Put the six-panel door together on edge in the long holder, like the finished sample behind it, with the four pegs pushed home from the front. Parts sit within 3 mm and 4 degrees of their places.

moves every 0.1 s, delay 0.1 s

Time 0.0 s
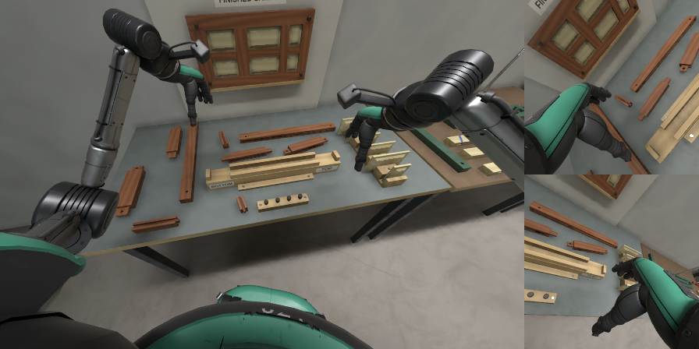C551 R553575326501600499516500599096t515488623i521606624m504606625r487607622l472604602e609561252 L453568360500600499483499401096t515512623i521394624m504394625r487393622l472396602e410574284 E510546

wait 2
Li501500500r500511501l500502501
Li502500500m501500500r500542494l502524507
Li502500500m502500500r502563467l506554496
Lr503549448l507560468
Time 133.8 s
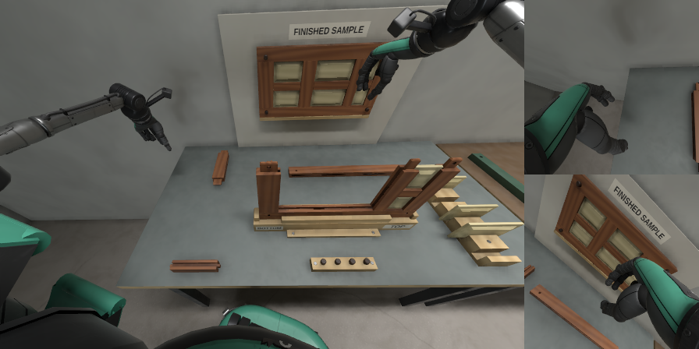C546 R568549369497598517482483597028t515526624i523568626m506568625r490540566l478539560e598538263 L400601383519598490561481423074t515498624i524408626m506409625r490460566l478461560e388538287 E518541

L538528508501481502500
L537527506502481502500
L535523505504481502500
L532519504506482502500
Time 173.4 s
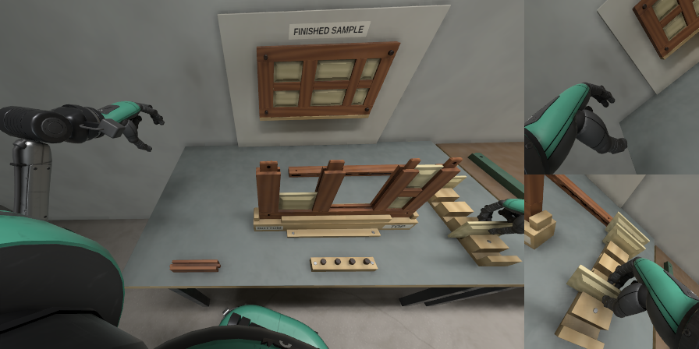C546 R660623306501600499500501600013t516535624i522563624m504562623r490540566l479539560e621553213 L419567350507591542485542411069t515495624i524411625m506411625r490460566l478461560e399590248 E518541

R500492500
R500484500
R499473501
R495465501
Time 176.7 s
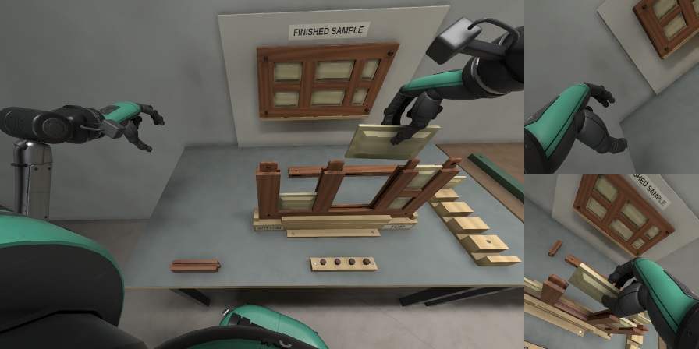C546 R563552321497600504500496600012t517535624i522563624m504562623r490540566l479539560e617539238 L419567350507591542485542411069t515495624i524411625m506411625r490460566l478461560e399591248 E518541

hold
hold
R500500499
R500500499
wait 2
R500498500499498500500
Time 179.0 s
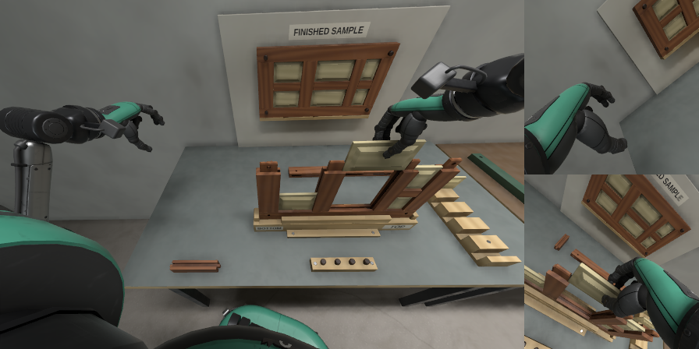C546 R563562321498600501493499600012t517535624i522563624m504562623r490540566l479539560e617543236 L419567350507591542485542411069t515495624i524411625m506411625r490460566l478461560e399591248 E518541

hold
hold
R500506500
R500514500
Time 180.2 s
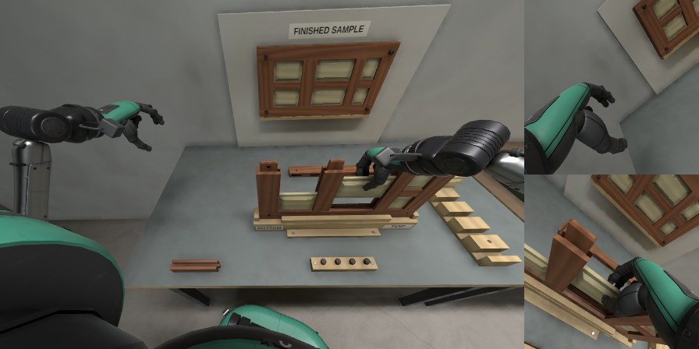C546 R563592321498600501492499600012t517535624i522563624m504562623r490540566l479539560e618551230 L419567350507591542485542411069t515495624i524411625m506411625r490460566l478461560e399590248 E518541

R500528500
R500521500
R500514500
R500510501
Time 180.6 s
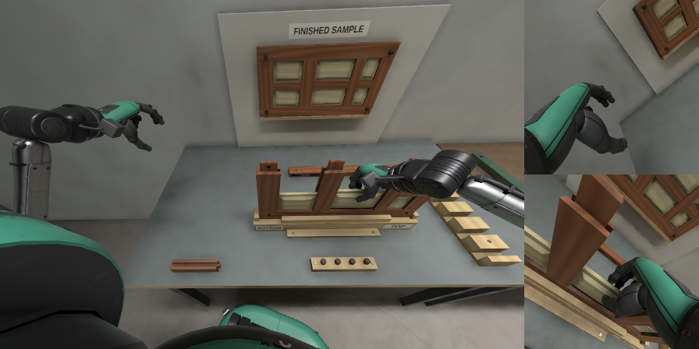C546 R563603321498600500492499600012t517535624i522563624m504562623r490540566l479539560e617556228 L419567350507591542485542411069t515495624i524411625m506411625r490460566l478461560e399590248 E518541

hold
R500501500
hold
hold
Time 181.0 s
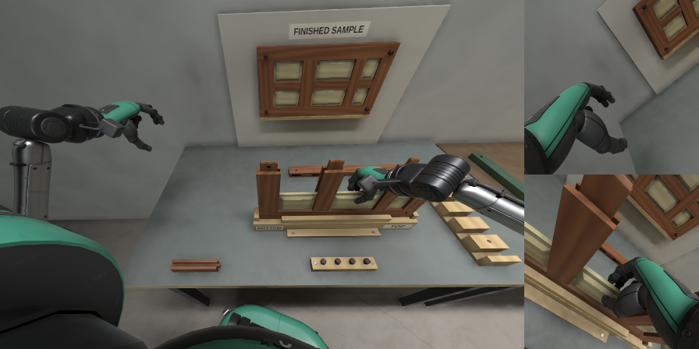C546 R563605321499600501492499600012t517535624i522563624m504562623r490540566l479539560e617557228 L419567350507591542485542411069t515495624i524411625m506411625r490460566l478461560e399590248 E518541

Rt501518493i499491497m501492497 Lt500497500i500503500m500503500
Rt500506498i500497499m500497499 Lt500491500i500509500m500508500
Rt500499500i500501500m500501500 Lt500497500i500501500m500501500
Rt500499500i500501500 Lt501492500i500503500m500504500r500500499l501500499
Rt500499500i500502500m500502500 Lt500497500i500504500m500504500r500499500l501500500
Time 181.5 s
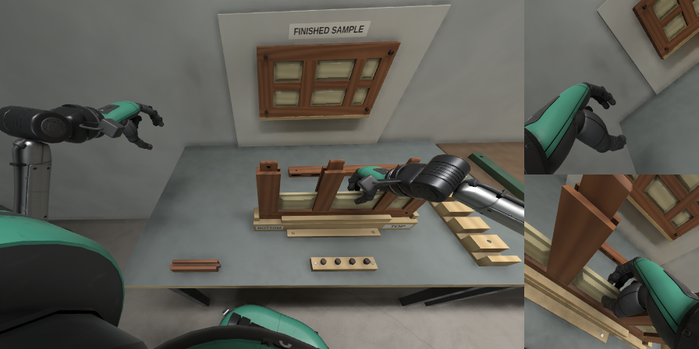C546 R563605321499600501492499600014t517534624i522563624m504562623r490540566l479539560e617557228 L419567350507591542485542411059t515490624i524417625m506416625r490460566l478461560e399590248 E518541

Rt500499500i500502500m500503500 Lt500496500m500505500r500500501
Rt500493500i500506501m500506501 Li500501500m500501500r500500501
Rt499486500i501509501m501509501 Lt500491499i500503500m500504499r500500498l500500499
Rt498489500m502507501 Lt500499500i500501500m500501500r500500499l499500500
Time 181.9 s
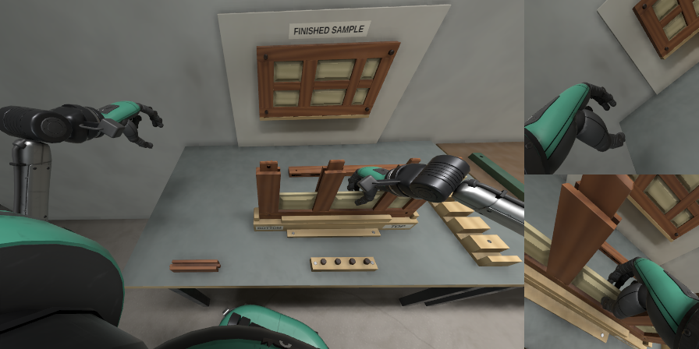C546 R563605321499600501492499600021t517531624i522567625m504567624r490540566l479539560e617557228 L419567350507591542485542411051t515486624i524420625m506420625r490460566l479461560e399590248 E518541

Ri501503500 Lt500494499i500505499m500505499r500500499l500500499
Rm501501501 Lt500503500i500501500m500500501r500500501l500500501
Li500499500
Rm501500500 Lm500498500
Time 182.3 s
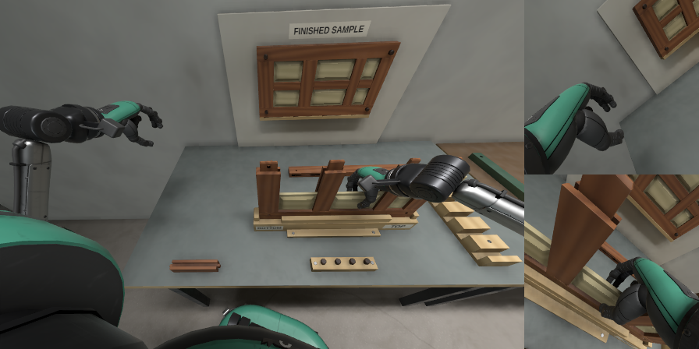C546 R563605321499600501492499600039t515520624i524574625m506573625r490540566l479539560e617557228 L419567350507591542485542411042t515481624i524424625m506423625r490460565l479461559e399590248 E518541

hold
R501500501
hold
hold
hold
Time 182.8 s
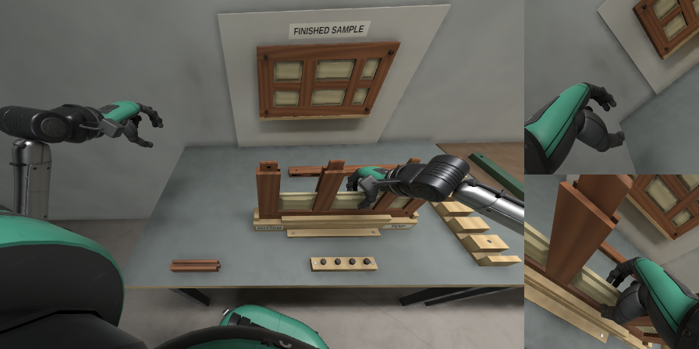C546 R563605321499600501492499600039t515520624i524574625m506573625r490540566l479539560e617557228 L419567350507591542485542411048t515484624i524422625m506421625r490460566l478461560e399590248 E518541

R499499501 L501500500
R499494500 L505503502500502501500
R500487500 L511507504499505502500
R500476500 L521514508498509503500
R500467499e503486503 L531520512498512504500
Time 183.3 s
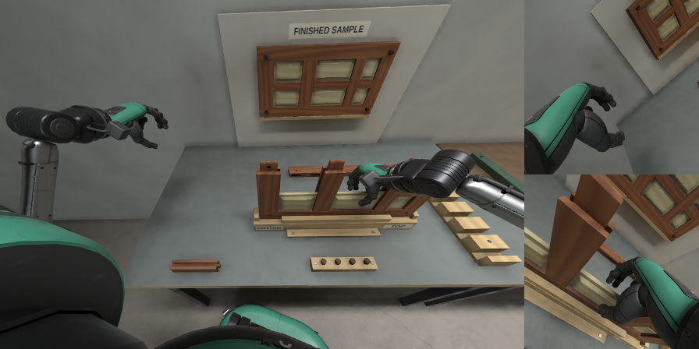C546 R563602322499600501493499600039t515520624i524574625m506573625r490540566l479539560e617556229 L423569351507591540479541411048t515484624i524422625m506421625r490460566l478461560e398590248 E518541

R500462499 L538525515498515506500
R500459499 L541527516498516507500
R500458499 L543528516498517506500
R500458499 L543528516498517506500
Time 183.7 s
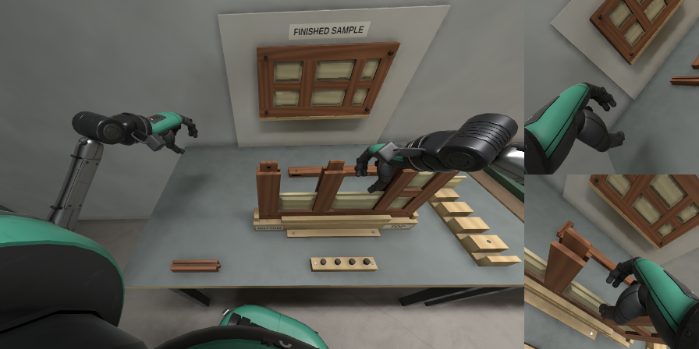C546 R563585322499600501493499600039t515520624i524574625m507573625r490540566l479539560e618551230 L439581357507593535457535417048t515484624i524422625m506421625r490460566l478461560e397588254 E518541

R501458502501500501500 L543528516497517506500
R503458507505499501500 L543527516497517506500
R506463514510497501500 L543527516498517506500e515498531
R508468520514496501500 L543528516498517506500e522502531
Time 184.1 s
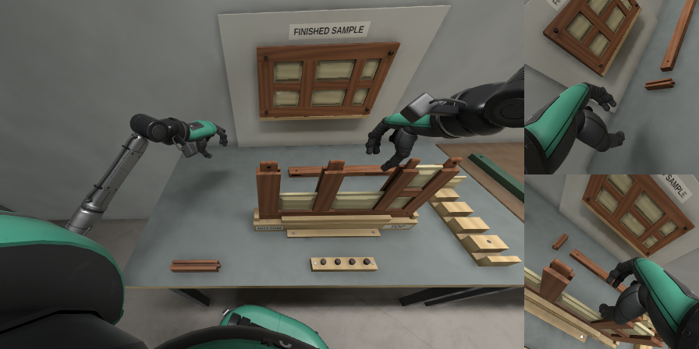C546 R564567324498600506492493599039t515520624i524574625m507573625r490540566l479539560e618546233 L458593364506596529434525429048t515484624i524422625m506421625r490460566l478461560e398584265 E518541

R510472523516496501500 L544528516498517506500e526502531
R510474524517497502500 L544527516498517506500e530501531
R509478522516497502500 L544527516498517506500
R508481519514497501500 L544528516497517506500
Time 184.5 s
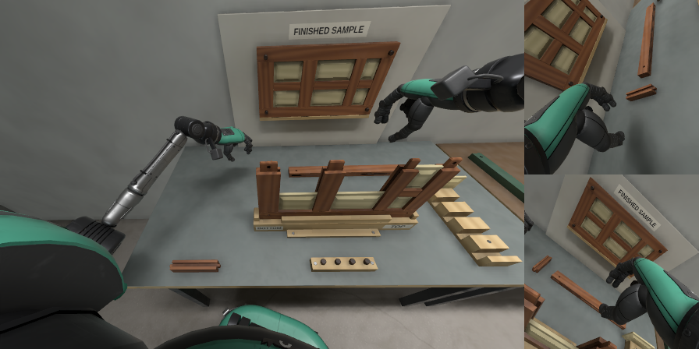C546 R568555335494596529487471595039t515520624i524574625m507573625r490540566l479539560e618545232 L476606371503597524416516448048t515484624i524422625m506421625r490460566l478461560e408585279 E518541

R506486514510498501500 L544528516497517506500
R503491508507499501500e501498498 L544527516498517506500
R501496504 L542525515498516505500
L537522513498514505500
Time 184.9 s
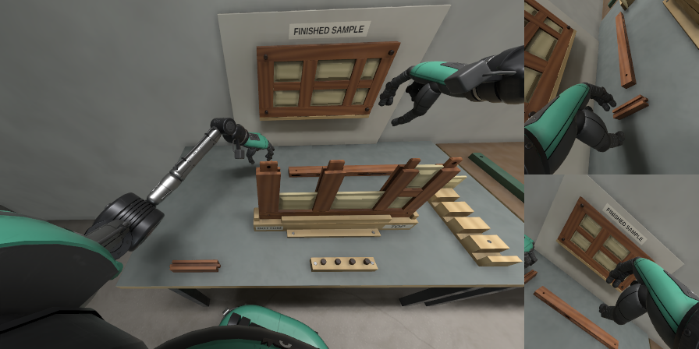C546 R570549340493591541484458589039t515520624i524574625m507573625r490540566l479539560e619545231 L494618377499598519405505470048t515484624i524422625m506421625r490460566l478461560e425583292 E518541

L527516509499510503500
R500500499 L517509505500507502500
L508504502
hold
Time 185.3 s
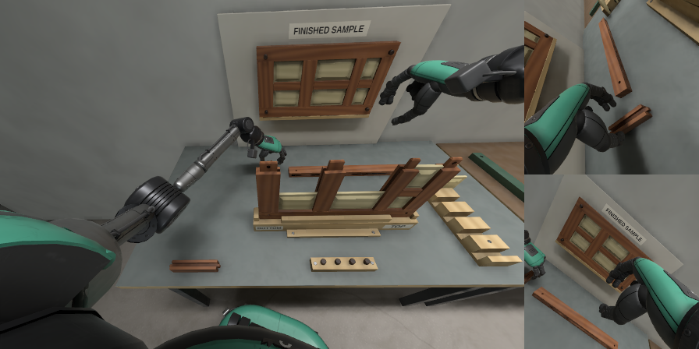C546 R570549341493591542484458589039t515520624i524574625m507573625r490540566l479539560e619545231 L504625381497598517401500483048t515484624i524422625m506421625r490460566l478461560e439578299 E518541

hold
hold
L500506500
L499513500499500500500
L499519499
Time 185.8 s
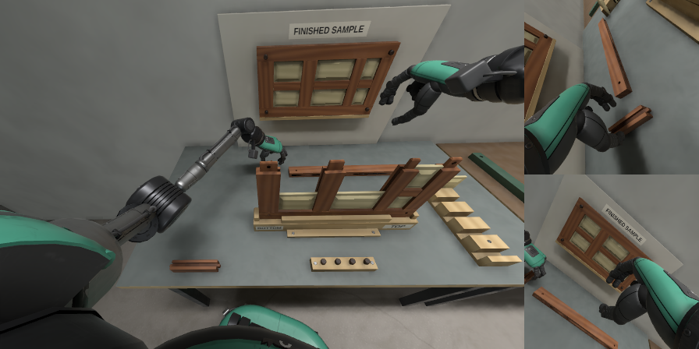C546 R570549341493591542484458589039t515520624i524574625m507573625r490540566l479539560e619545231 L504626381497598518401500483048t515484624i524422625m506421625r490460566l478461560e440578299 E518541

L499520499
L499519499
L499515500
L500509500
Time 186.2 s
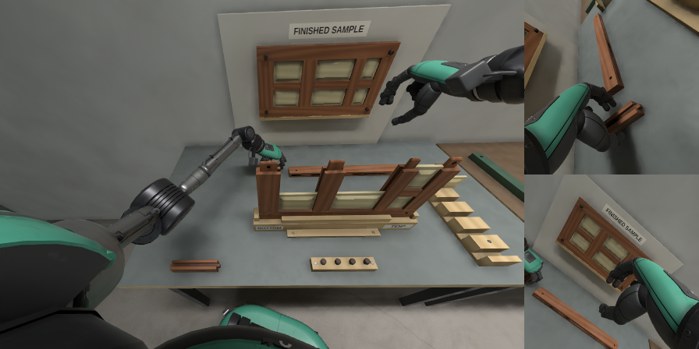C546 R570549341493591541484458589039t515520624i524574625m507573625r490540566l479539560e619545231 L504634381497599517401500483048t515484624i524422625m506421625r490460566l478461560e442579298 E518541

hold
hold
hold
Lt501491501i498503501m498503501
Lt500491501i499507500m498507499
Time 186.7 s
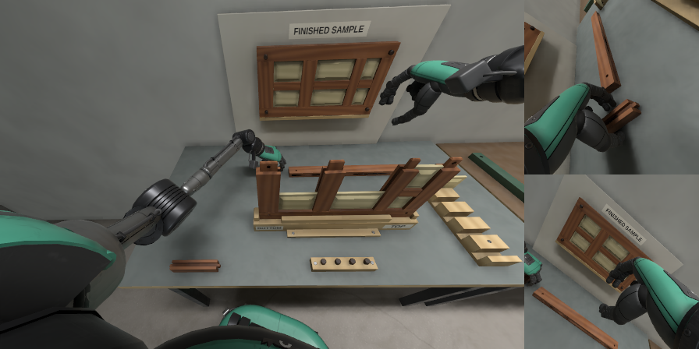C546 R570549341493591542484458589039t515520624i524574625m507573625r490540566l479539560e619545231 L504636381497599517401500483048t515484624i524422625m506421625r490460566l478461560e443579298 E518541

Lt501486499i500508499m498507498
Lt502485498i500508499m499507498
Lt502485497i500507498m500507497
Lt502486496i499507498m500507497
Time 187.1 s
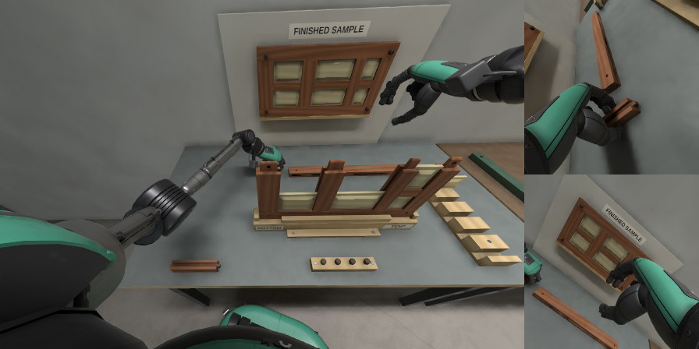C546 R570549341493591542484458589039t515520624i524574625m507573625r490540566l479539560e619545231 L504636381497599517401500483025t516470624i523430625m504429624r490460566l478461560e443579298 E518541

Lt501486496m500507497
Lt500486496m500507497
Lt499486496i500507499
Lt498485496
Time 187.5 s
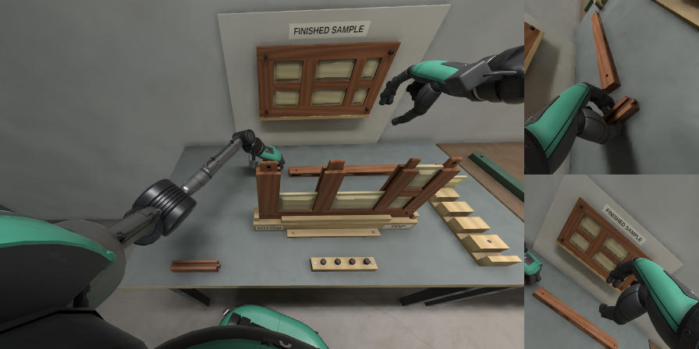C546 R570549341493591542484458589039t515520624i524574625m507573625r490540566l479539560e619545231 L504636381497599517401500483021t517467624i522430624m503431622r490460566l478461560e443579298 E518541

hold
hold
L499493500
L499484499
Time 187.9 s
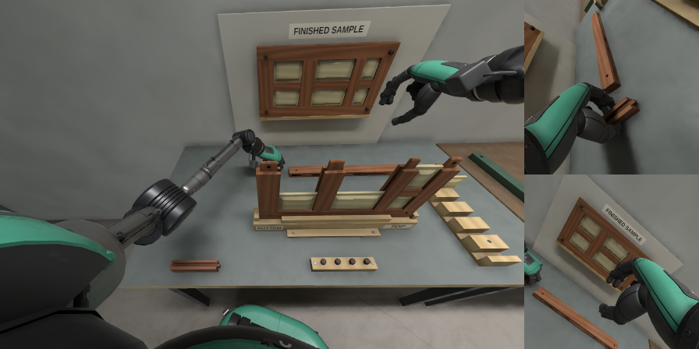C546 R570549341493591542484458589039t515520624i524574625m507573625r490540566l479539560e619545231 L504636381497599517401500483021t515467624i523431625m503431622r490460566l478461560e443579298 E518541

L500471497
L500461495
L499453491
L500449487
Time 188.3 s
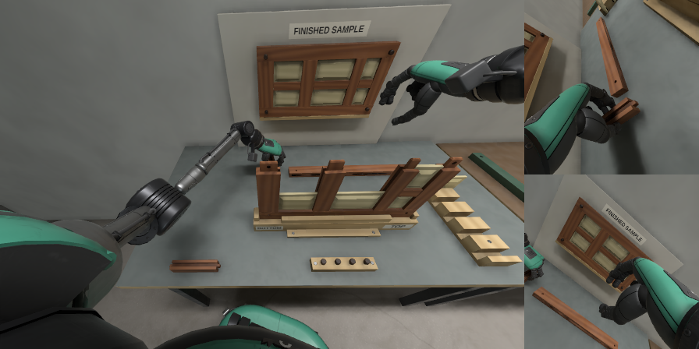C546 R570549341493591541484458589039t515520624i524574625m507573625r490540566l479539560e619545231 L504625380497599517401500483021t515467624i523431625m503431622r490460566l478461560e439578298 E518541

L500447486
L500446486
L500446485499501500500
L500446485
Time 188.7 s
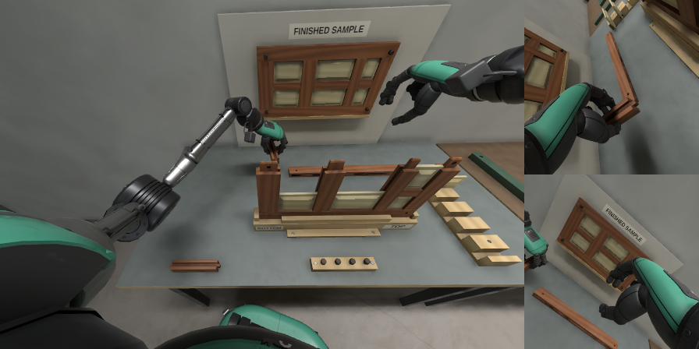C546 R570549341492591542484458589039t515520624i524574625m507573625r490540566l479539560e619545231 L503603374497598517401500483021t515467624i523431625m503431622r490460566l478461560e434576300 E518541

L500446485
L500446485
L500446485
L500447486
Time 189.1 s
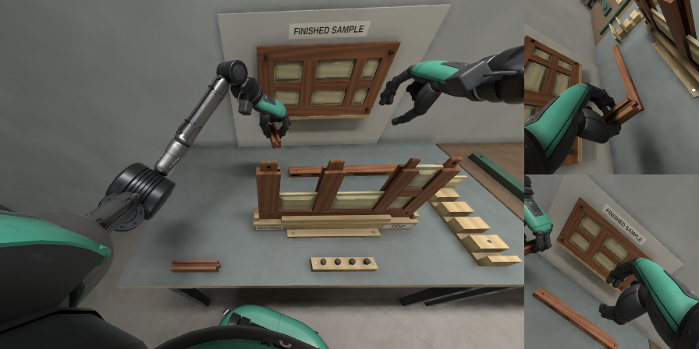C546 R570549341493591541484458589039t515520624i524574625m507573625r490540566l479539560e619545231 L504579368497599517401500484021t515467624i523431625m503431622r490460566l478461560e433570303 E518541

L500450487
L501455488
L500467491
L500480494
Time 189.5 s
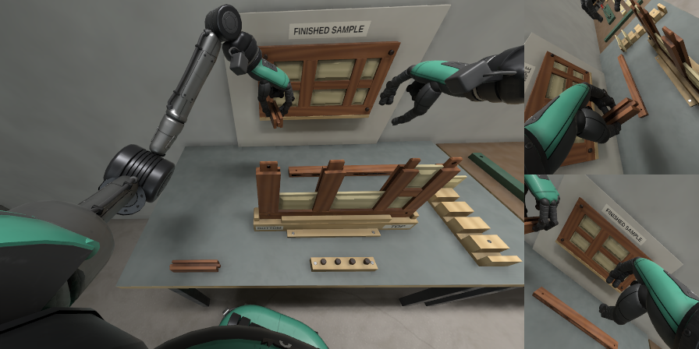C546 R570549341493591542484458589039t515520624i524574625m507573625r490540566l479539560e619545231 L504558362497599517401500484021t515467624i523431625m503431622r490460566l478461560e435562308 E518541

L500490497
hold
hold
hold
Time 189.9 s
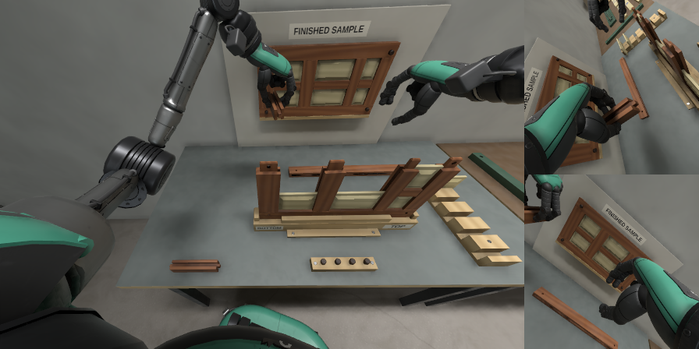C546 R570549341493591541484458589039t515520624i524574625m507573625r490540566l479539560e619545231 L504552360497599516401500484021t515467624i523431625m503431622r490460566l478461560e436559309 E518541

B500498502
B499494506
B498487513
B497479520
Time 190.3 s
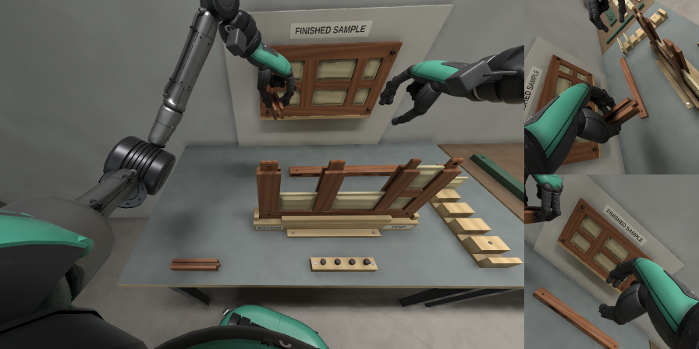C546 R570549341493591541484458589039t515520624i524574625m507573625r490540566l479539560e619545230 L504553360497599516401500484021t515467624i523431625m503431622r490460566l478461560e436559309 E518541

B496471527
B495465533
B495460539
B495456544
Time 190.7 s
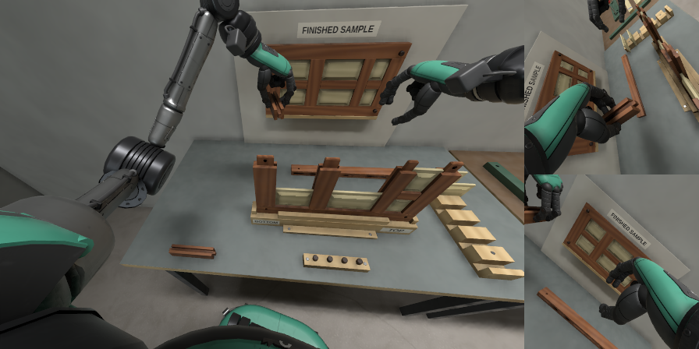C546 R570549341493591541484458589039t515520624i524574625m507573625r490540566l479539560e617545230 L504553361497599516401500484021t515467624i523431625m503431622r490460566l478461560e435559311 E518541

B494452548
B494449550
B494446552
B494444554
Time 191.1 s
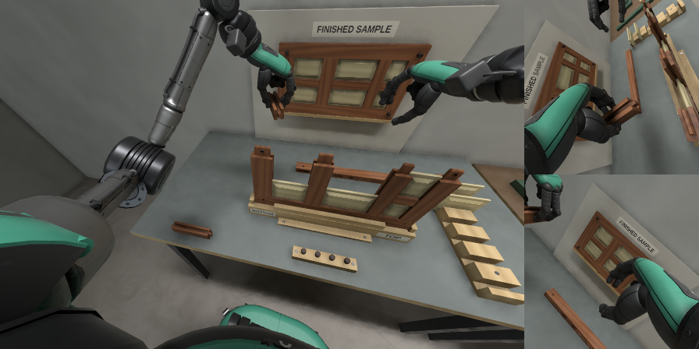C546 R570549341493591541484458589039t515520624i524574625m507573625r490540566l479539560e617545230 L504553361497599516401500484021t515467624i523431625m503431622r490460566l478461560e435559311 E518541

L501500500 B494444555
B494445554
B494447552
B494450549
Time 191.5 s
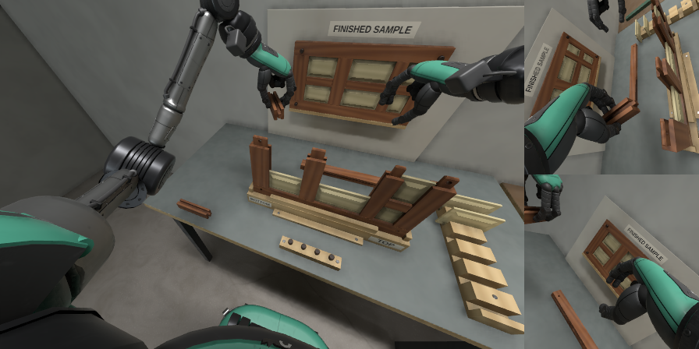C546 R570549341493591542484458589039t515520624i524574625m507573625r490540566l479539560e616545230 L504553361497599516401500484021t515467624i523431625m503431622r490460566l478461560e435559312 E518541

B494453545
B495457541
B496463537
B496469531
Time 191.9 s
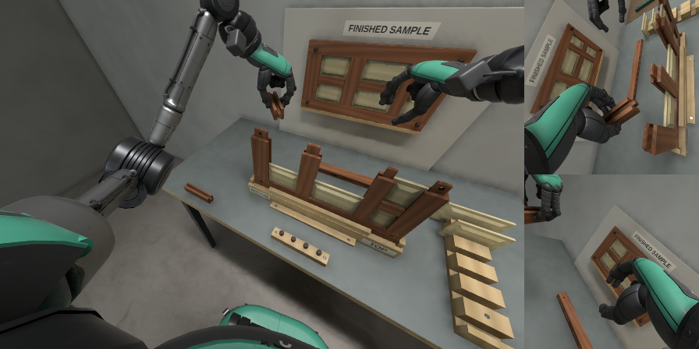C546 R570549341493591542484458589039t515520624i524574625m507573625r490540566l479539560e619545231 L504552361497599516401500484021t515467624i523431625m503431622r490460566l478461560e436559309 E518541

B496475525
B497482518
B498489511
hold
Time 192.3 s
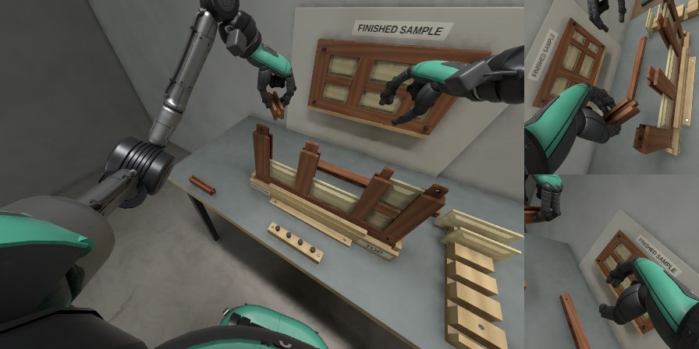C546 R570549341492591542485458589039t515520624i524574625m507573625r490540566l479539560e618545231 L504552361497599516401499484021t515467624i523431625m503431622r490460566l478461560e435559310 E518541

hold
hold
hold
hold
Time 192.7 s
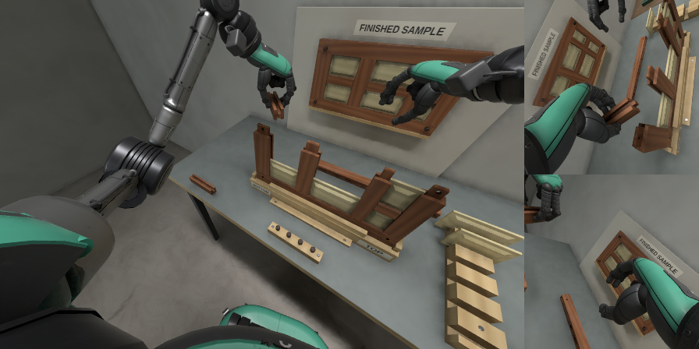C546 R570549341493591541484458589039t515520624i524574625m507573625r490540566l479539560e619545231 L504553360497599516401500484021t515467624i523431625m503431622r490460566l478461560e436559309 E518541

hold
E490500
E465500
E432500
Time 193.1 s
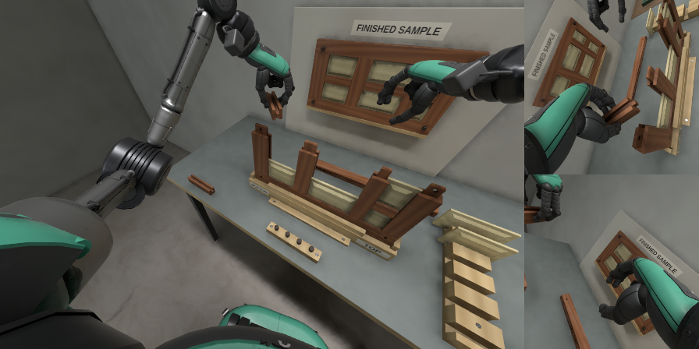C546 R567549342492591541483458589039t515520624i524574625m507573625r490540566l479539560e619545233 L501553361497599516402500482021t515467624i523431625m503431622r490460566l478461560e434559308 E517541

E403500
E390500
E396500
E422500
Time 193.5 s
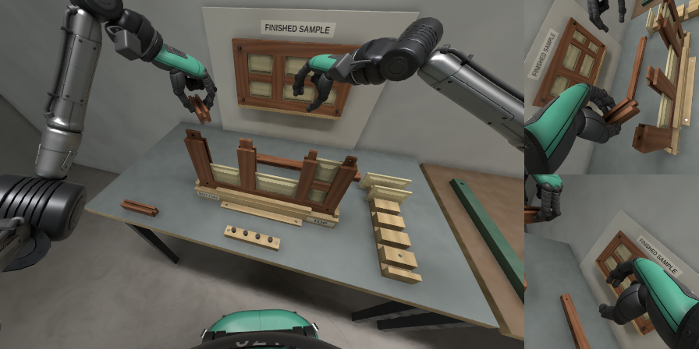C546 R525549358479591536454458578039t515520624i524574625m507573625r490540566l479539560e609545272 L456553354491599514413500451021t515467624i523431625m503431622r490460566l478461560e410559282 E498541

hold
hold
hold
hold
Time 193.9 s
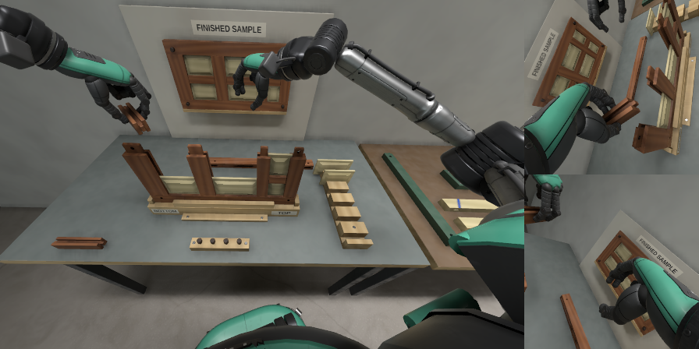C546 R489549361470591529435458564039t515520624i524574625m507573625r490540566l479539560e593545300 L424553339488599511429500429021t515467624i523431625m503431622r490460566l478461560e398559257 E482541

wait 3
L501500499500498500500
L503501499500496500500
L506502498500492500500
L509502497500488500500
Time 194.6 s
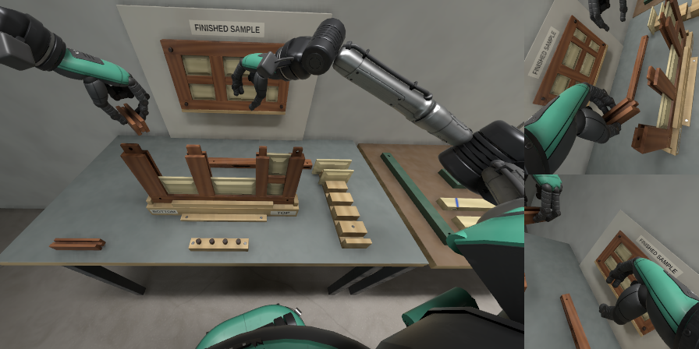C546 R488549361470591529435458563039t515520624i524574625m507573625r490540566l479539560e592545301 L424553338488599511432500427021t515467624i523431625m503431622r490460566l478461560e398560257 E482541

L510503497500485500500
L511504497500484501500
L512504497500483501500
L513504496499483500500
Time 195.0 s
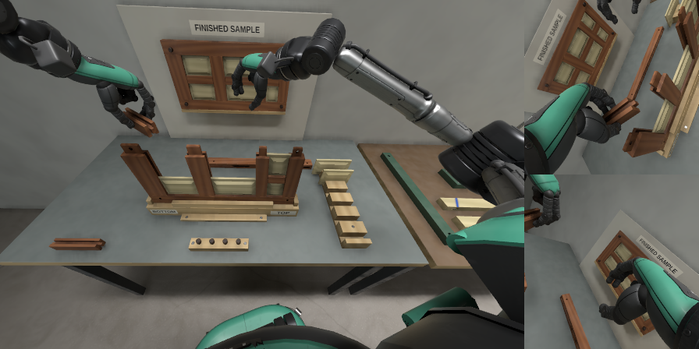C546 R488549361470591529435458563039t515520624i524574625m507573625r490540566l479539560e592545301 L428554337485599508448499414021t515467624i523431625m503431622r490460566l478461560e399562256 E482541

L512504496499483500500
L512504497500483500500
L512504497500483500500
L512504496500484501500
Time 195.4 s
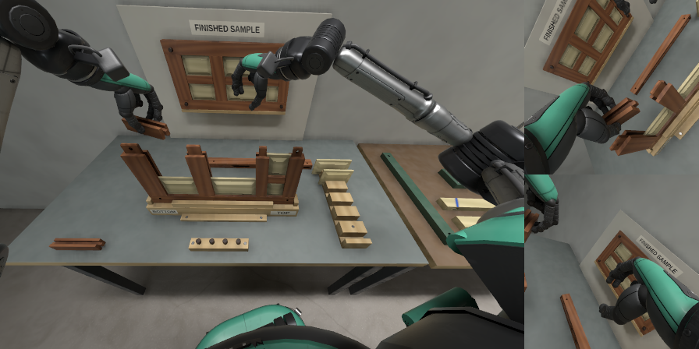C546 R488549361470591529435458563039t515520624i524574625m507573625r490540566l479539560e592545301 L433556335483599504472499404021t515467624i523431625m503431622r490460566l478461560e401563257 E482541

L511505497500485501500
L509507498499487500500
L506510498499492500500
L503511499500496500500
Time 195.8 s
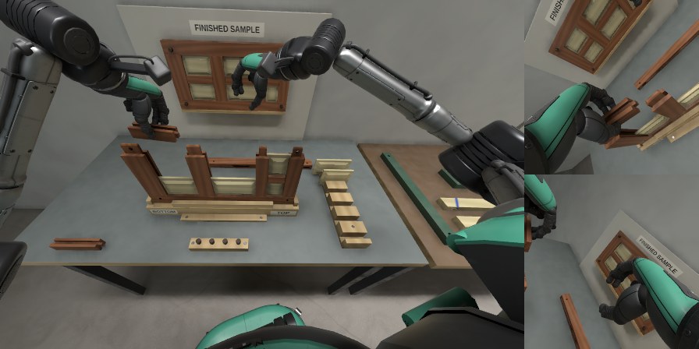C546 R488549361470591529435458563039t515520624i524574625m507573625r490540566l479539560e592545301 L437559334482598499495498400021t515467624i523431625m503431622r490460566l478461560e404564259 E482541

L500507499
hold
hold
hold
